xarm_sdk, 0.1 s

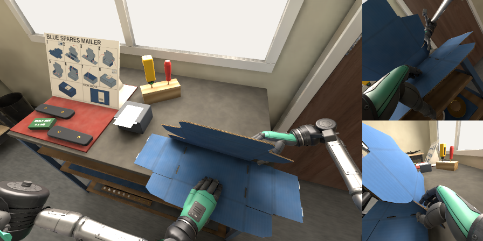R 440 -197 804, -56 49 -67, 53 83 18, 25, tips 15 30 123, 21 69 125, 4 72 125, -13 71 122, -28 68 109. L 296 -50 746, 42 -22 -88, -78 40 -48, 96, tips 15 12 123, 21 -106 124, 4 -106 125, -12 -107 122, -28 -103 103. Base. Head 8 41. Camera 131 12 1306, 67 10 -74, 14 -99 -2
right.set_servo_cartesian([440.5, -196.8, 803.9, 165.0, -46.2, 158.7])
right.set_gripper_position(225)
right.move_thumb(15.1, 30.0, 123.3)
right.move_index(20.9, 69.1, 124.7)
right.move_middle(3.8, 71.8, 125.1)
right.move_ring(-12.6, 71.1, 121.5)
right.move_little(-27.7, 68.3, 109.3)
left.set_servo_cartesian([295.6, -50.0, 745.8, -151.4, -0.1, -117.4])
left.set_gripper_position(850)
left.move_thumb(15.3, 12.1, 123.0)
left.move_index(21.1, -105.9, 124.1)
left.move_middle(4.1, -106.3, 125.4)
left.move_ring(-12.2, -106.6, 122.0)
left.move_little(-28.0, -103.3, 102.8)
base.move(0.0, 0.0, 0.0)
head.move(8.0, 41.3)

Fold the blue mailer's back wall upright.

right.set_servo_cartesian([444.4, -195.6, 804.6, 172.1, -43.0, 161.7])
right.set_gripper_position(206)
right.move_thumb(15.1, 29.6, 123.3)
right.move_index(20.9, 66.0, 124.2)
right.move_middle(3.8, 70.5, 124.6)
right.move_ring(-12.6, 71.0, 121.6)
right.move_little(-27.7, 66.5, 109.3)
left.set_servo_cartesian([297.1, -48.5, 739.3, -153.2, -0.2, -117.0])
left.set_gripper_position(780)
left.move_thumb(15.0, 11.4, 123.0)
left.move_index(21.1, -105.7, 124.6)
left.move_middle(4.3, -94.6, 127.0)
left.move_ring(-12.2, -106.4, 122.0)
left.move_little(-28.3, -104.9, 102.4)
head.move(7.9, 41.1)
